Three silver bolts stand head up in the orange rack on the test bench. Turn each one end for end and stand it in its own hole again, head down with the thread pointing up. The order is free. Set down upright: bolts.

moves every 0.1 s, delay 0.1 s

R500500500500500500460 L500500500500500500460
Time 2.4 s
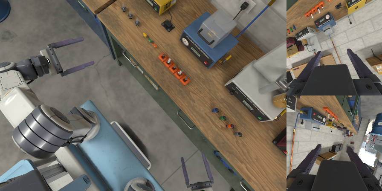C577 R556709232483519597403513480080e556625174 L453655328582533547461471587080e450600255

R501500503497499497460 L504503502501502503460
R504500508494497493460 L509508505502506508466
R507500515489495488478 L518514510504511514500
R511500521485493484500 L525519514506515519500
R514501526482491479500 L534524517510518524500
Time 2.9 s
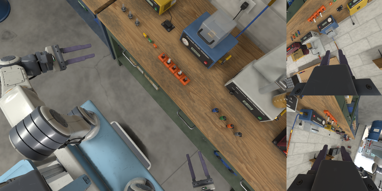C577 R558709235481529594405520475040e553621178 L457658330581540541472465589025e449600254

R518500531480489474500 L543529520513522528500
R520499535480488471500 L551532521517524530500
R521497537480487469500 L555533520520524531500
R520496539481487469500 L557533518523524530500
R520495540482486468500 L558533515525523529500
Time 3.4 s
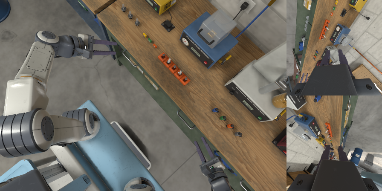C577 R565709250485562577426544449024e538609196 L478672339570566528522444580025e441600254

R519496542483486468500 L557535514527523528500
R519497542484486468500 L556535512529523526500
R517499540484486468500 L554535510530524525500
R517501538484486468500 L552535509530524523500
R515503534486487469500 L547533507528524520500
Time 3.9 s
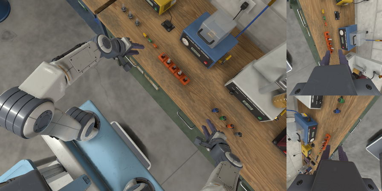C577 R574709268506582556465555424024e525604207 L502687344550579537569438537025e439599265

R513506528488488473500 L541530505525522516500
R511508523489489477500 L535527503521520514500
R511510522489488477500 L536529502521521513500
R512515524488486474500 L543536500523526513500
R511519526488483471500 L548543497523531513500
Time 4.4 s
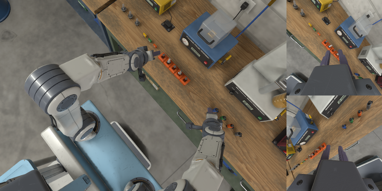C577 R579712280531584544502545411024e523605215 L520701347545575549588454490025e452601278

R509523527489481471500 L549549493521533511500
R505526526491478472500 L546553490519534510500
R501532527492475474500 L544558487516535508500
R495538528493471477500 L542562485514536507500
R490545528494468479500 L539565483512536506500
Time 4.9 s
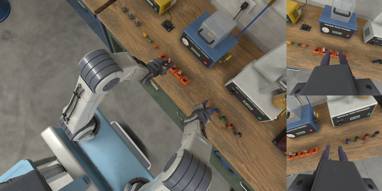C577 R582724291551573545546521414024e527613230 L540724343558568545575479437025e475613293

R486547525496468483500 L535565482511536504500
R485544520497470487500 L532562482511535502500
R487537515499474491500 L529556485510532500500
R491529511500480493500 L525546488509528498500
R494521507500486496500 L519533492507521498500
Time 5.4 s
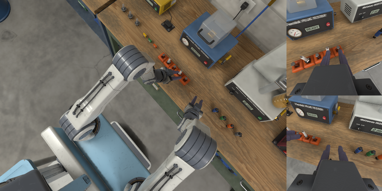C577 R577743301542566563582503443024e537629245 L556750336572565522533496406025e493636308

R497511504500492498500 L510518496504512498500
L504507499502505499500
L500501500
hold
hold
hold
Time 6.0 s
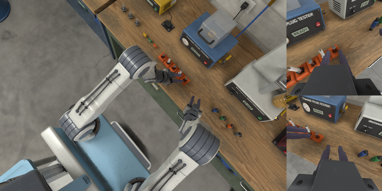C577 R576747302537564567587500451024e541634247 L559757334576563514519500402025e496646313

L508507502
L515514504
L521519504
L522518505500501500500
L519515503
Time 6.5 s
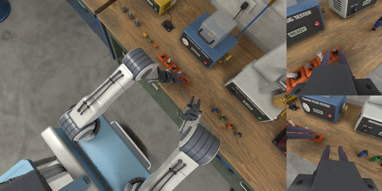C577 R576747302537564567587500451024e541634247 L565762336576563514519500402025e498651313

L514512503
L508507501
L505503501500499500475
hold
hold
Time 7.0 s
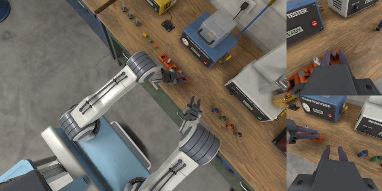C577 R576747302537564567587500451024e541634247 L570766337576563514518500402015e501657313

hold
R500500500501501500500 L500499500
R498499502504503505500 L500494500
R495497505507507512500 L500487500
R493495508511511519500 L499479500497498499500
R492494509514513525500 L498476500492495497500
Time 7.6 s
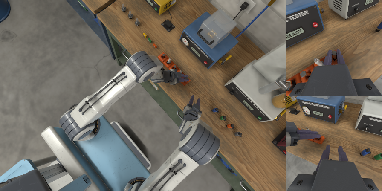C577 R575746303535564568584510447024e541634247 L570763337576563514519500402014e501655312

R491495510515514528500 L498477500482488494500
R490494511515515530500 L498480499472481492500
R490494511514515530500 L497484500465477490500
R490494511513515531500 L496487500462476490500
R490495511512514532500 L495490499461476490500
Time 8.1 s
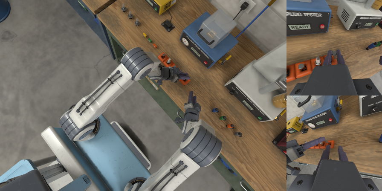C577 R571744308525561575556554438024e542634246 L569754337580559511539464415014e497648312

R490495512511514532500 L495491499461476490500
R490496512510514533500 L494492499460477491500
R490496513509513533500 L494492499460478491500
R490496513507513534500 L493493499459479492500
R490496514506513534500 L491493499459479492500
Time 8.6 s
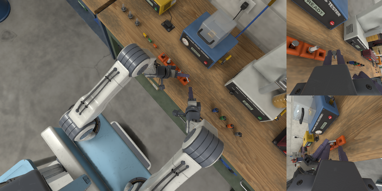C577 R566742313511558581509580441024e544635245 L566750336585553506552421468014e494648315

R490497515505513534500 L488493499458480493500
R490499516504512533500 L485494499459481494500
R491501517503510529500 L482494498465485495500
R493503517502508523500 L480495498473489496500
R495503512501505514500 L485496498484493498500
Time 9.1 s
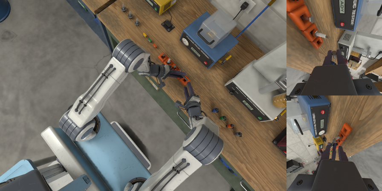C577 R562741320498555583460576449024e545637246 L560748336588547501544416533014e490648319

hold
hold
R500500500
hold
R500501501
R500504506500500501500
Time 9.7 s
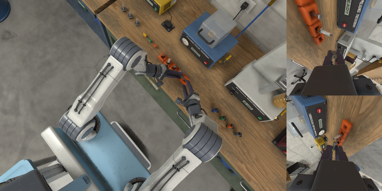C577 R561742323496555584452572451024e545639248 L557747335589546500541420543014e488647321

R500508512500501501500
R500511517
R500512518
R499510515
R499507511
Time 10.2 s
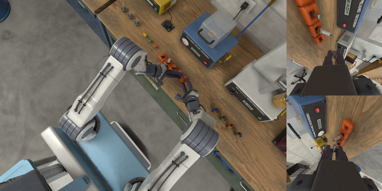C577 R561746329496555584451572451024e545643251 L557747335589546500541420543014e488647321

R500504506
R500502504500501500476
R500501502
R500500501500500500500
R500500500
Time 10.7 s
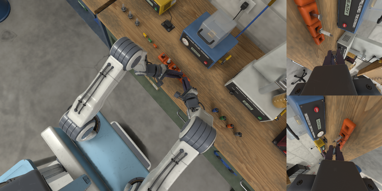C577 R561747331497555584450572451008e544646253 L557747335589546500541419543014e488647321

L500500499500500500517
hold
hold
hold
R501500500 L498499501
R505500499500499497500 L487496504
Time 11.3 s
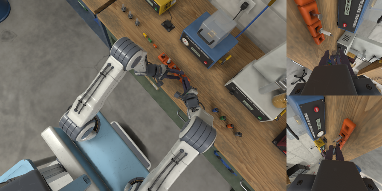C577 R561747331497555584450572451008e544646253 L557747335589546501541419543031e488647321

R510501499500498493500 L476493507503502500500
R511501500501497484500 L470495512516507502500
R510502501501495475500 L472500516530513504500
R507503503500493466500 L478505517539518506500
R506503504498491460500 L484508517542520507500
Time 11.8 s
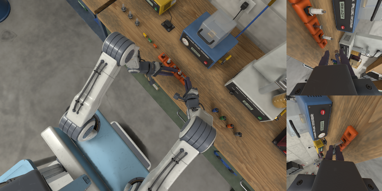C577 R565748331504554584469581450008e544646253 L547746340588548503547414519031e482644324

R505503505495491457500 L490509515543521508500
R505503505492491455500 L493509514543521508494
R505504505490491455500 L494509514542522508500
R504506505487491455500 L495510514541523509500
R504507505485492457500 L496510513541524510500
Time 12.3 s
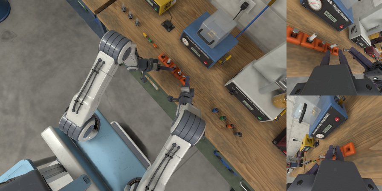C577 R567750334527551582531576442008e538648259 L543750346583555508551430450025e480644326

R503508506483493457500 L498511513541524511500
R503510506480493459500 L500512513540525511500
R503514506479493461500 L502514513538525511500
R502520505483495471500 L505514511532522510500
R501523504489497482500 L507513508524516508500
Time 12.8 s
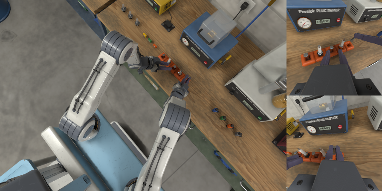C577 R568754336550548572571525435008e528654266 L543755352578561513530482406025e480646326

R501518503 L506508505514510505500
L503504502
hold
hold
hold
R500500499
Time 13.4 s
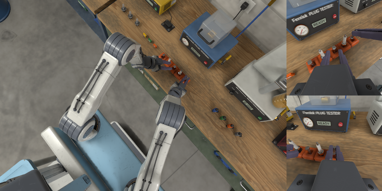C577 R569760337554547570574513434008e526661269 L544758354576564514519500402025e483648326

R499502499
R498504499500501499500
R498505500
R498505500
R499504499
R499503497
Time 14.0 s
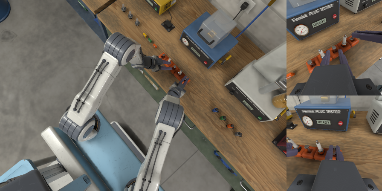C577 R568762337555547570574512434008e526663270 L544758354576564514519500402025e483648326

R499502496
R500502495498500501500
R500502496494500501500
R500502498490500501500
R499502500488500501500
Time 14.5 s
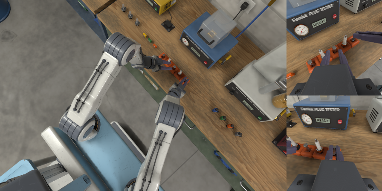C577 R568763336554549568574510433008e526662270 L544758354576564514519500402025e483648326

R500502501488500501500
R500504502490500501500
R500505503492500501500
R500506503495500501500
R500506503
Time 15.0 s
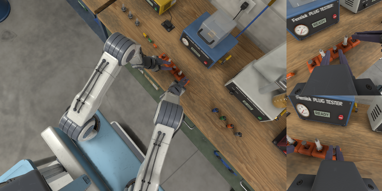C577 R568764336554560559574501432008e524659269 L544758354576564514519500402025e483648326

R500505503
R500506503
R500505503
R500504502
hold
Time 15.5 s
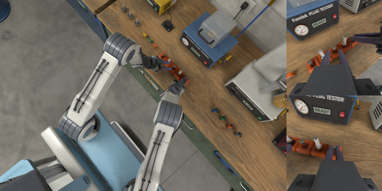C577 R568767337554561558574500432008e524662270 L544758354576564514519500402025e483648326

hold
hold
R500501501500500500516 L507506502
L513512503500501500500
L519516504
L519516504
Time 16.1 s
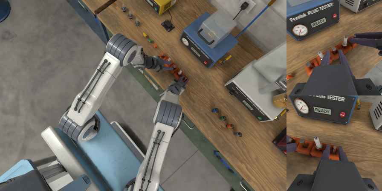C577 R568767338554561558574500432024e524662270 L547761355576564514518500402025e484650326

L516513503
L512510502
L507506501
L504503501500500500475
L502502500
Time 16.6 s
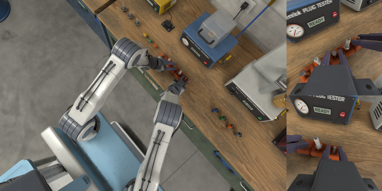C577 R568767338554561558574500432024e524662270 L553765356576564514518500402025e488656326

hold
hold
R499498499 L500499500
R494492494 L500493500
R487484490501500501500 L500486500
R478473487505501505500 L499479500497497499500
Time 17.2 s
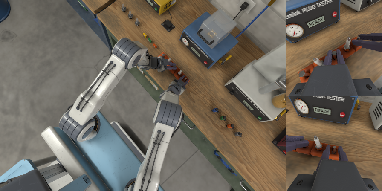C577 R568767337554561558574500432024e524661270 L553765356576564514518500402014e488657326

R474467489510503511500 L498476499492494497500
R474467493516506520500 L498477500482486494500
R479472498520508526500 L497480500472479491500
R483478501521509530500 L497485500465474489500
R485481503520509533500 L496488499463473489500
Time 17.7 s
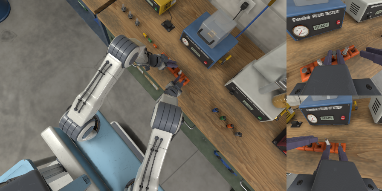C577 R558754333545560566567526430024e521647266 L553756356578562513531481407014e485649325

R486483504519509534500 L495490499462474489500
R488485505517509536500 L495491499461474489500
R489486506514508536500 L494492499461475489500
R489487507512508537500 L494492499460475489500
R490488507510508538500 L493493499460476489500
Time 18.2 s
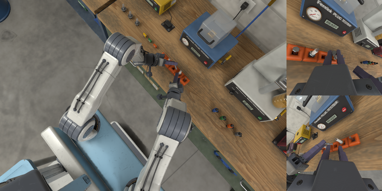C577 R552746335524558578531571437024e526641261 L550751355583555512553430452014e482648326

R490489508508508539500 L491493499459477489500
R491491509505507539500 L488494499459477490500
R490493510503507538500 L485493498460479490500
R491496512501506533500 L481494498466482492500
R493499513500505527500 L479495498474487494500
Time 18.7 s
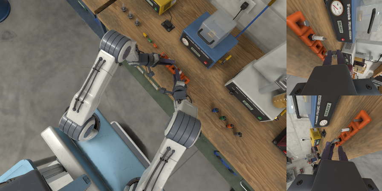C577 R547742339500557582479580445024e532640257 L546748355587548510545413521014e478648329

R495500510499502517500 L484497498485493496500
L492498499493497498500
hold
hold
hold
